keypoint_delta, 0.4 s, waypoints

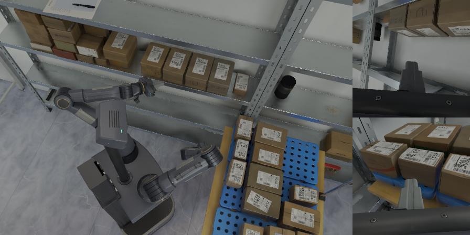R 297 1654 691, 90 33 29, 29 6 -96, 0. L -55 1293 934, 79 36 49, -54 5 84, 0. Base. Camera 2583, 2 87 49, 100 -2 0

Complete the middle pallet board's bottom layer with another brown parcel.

R434383511477480553491480549 L494503499498501502503499494 B500500500
